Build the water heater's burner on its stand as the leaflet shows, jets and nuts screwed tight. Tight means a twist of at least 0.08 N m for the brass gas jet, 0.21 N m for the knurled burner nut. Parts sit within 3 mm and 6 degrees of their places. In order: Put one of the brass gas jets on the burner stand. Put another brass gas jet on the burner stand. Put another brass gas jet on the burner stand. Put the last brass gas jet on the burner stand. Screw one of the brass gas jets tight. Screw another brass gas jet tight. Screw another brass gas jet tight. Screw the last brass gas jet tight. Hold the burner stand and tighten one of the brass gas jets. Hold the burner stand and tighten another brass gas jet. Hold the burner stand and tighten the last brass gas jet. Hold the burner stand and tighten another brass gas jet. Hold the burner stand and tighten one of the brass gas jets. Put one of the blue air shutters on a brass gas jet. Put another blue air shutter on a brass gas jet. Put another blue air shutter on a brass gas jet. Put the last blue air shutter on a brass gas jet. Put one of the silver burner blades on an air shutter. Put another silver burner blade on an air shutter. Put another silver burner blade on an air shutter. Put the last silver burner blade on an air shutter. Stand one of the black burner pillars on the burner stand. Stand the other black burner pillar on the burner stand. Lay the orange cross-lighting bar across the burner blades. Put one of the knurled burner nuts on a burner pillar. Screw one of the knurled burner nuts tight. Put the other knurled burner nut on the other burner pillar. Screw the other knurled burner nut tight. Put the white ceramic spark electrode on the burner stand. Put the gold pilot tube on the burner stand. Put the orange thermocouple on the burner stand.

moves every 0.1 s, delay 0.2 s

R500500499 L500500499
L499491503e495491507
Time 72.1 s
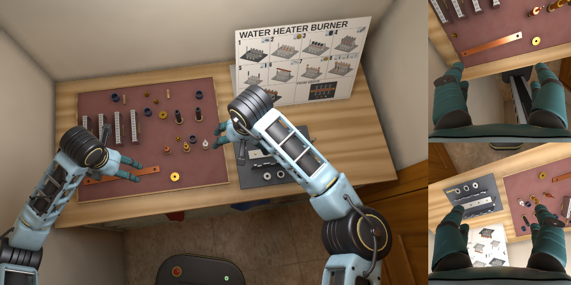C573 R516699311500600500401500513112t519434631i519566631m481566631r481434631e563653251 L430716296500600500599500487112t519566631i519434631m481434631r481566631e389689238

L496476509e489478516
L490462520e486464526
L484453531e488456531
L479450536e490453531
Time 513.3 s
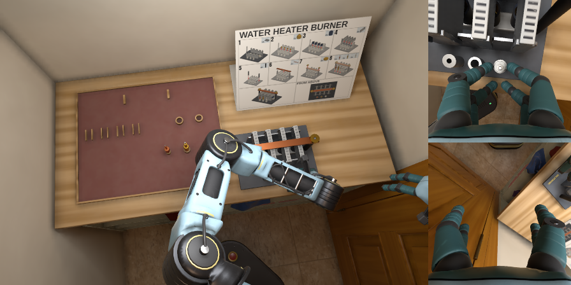C573 R628710276500600500426500567112t519434631i519566631m481566631r481434631e632666200 L566758299490592538597500525025t519521631i519480631m481485630r481515630e501685299

L500495499i500501500m500498501r500503501
L500485499
L499477499
L499475499
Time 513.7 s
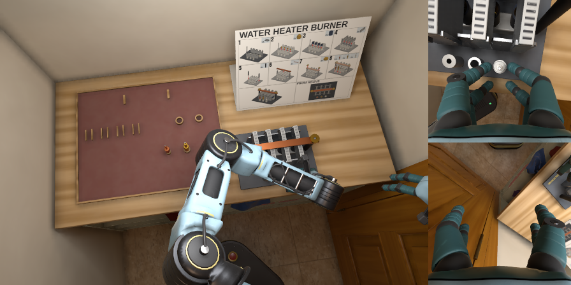C573 R628710276500600500426500567112t519434631i519566631m481566631r481434631e632666200 L566757299490592538597500525024t519520631i519480631m481481631r481519631e501685299

L499481500
hold
L500496499
L500499499
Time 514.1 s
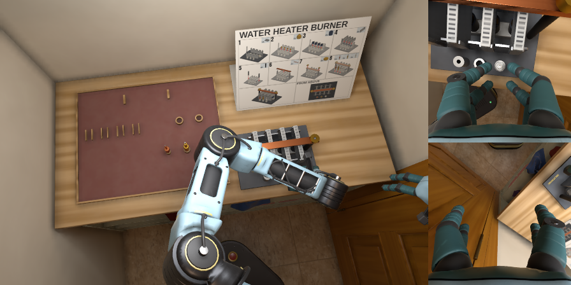C573 R628710276500600500426500567112t519434631i519566631m481566631r481434631e632666200 L566749299490592538597500525024t519520631i519480631m481480631r481520631e500682300

hold
hold
L492480502500498500500t500501501i500499500m500499500r500501500
L482461504500495500500
L460454511500489500500t500501500
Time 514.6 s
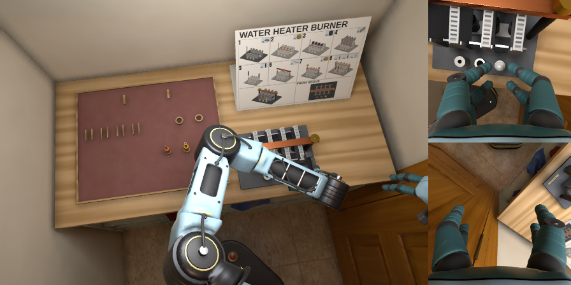C573 R628710276500600500426500567112t519434631i519566631m481566631r481434631e632666200 L566749299490592538597500525024t519520631i519480631m481480631r481520631e500682301

L439463517499483500500
L422475522499478500500
L414483525499475500500
L411487525500474501500
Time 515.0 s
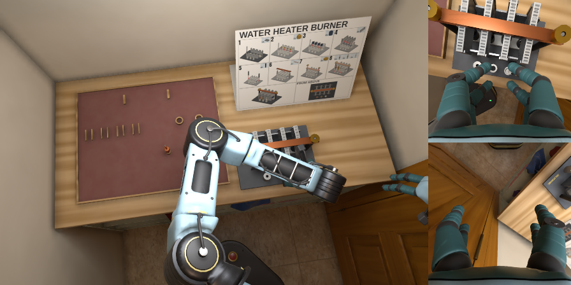C573 R628710276500600500426500567112t519434631i519566631m481566631r481434631e632666200 L556737302487592537594500534026t519521631i519479631m481479631r481521631e491677304

L411488525500474501500
L410489525500474501500
L410489526499474501500
L410489526499474501500
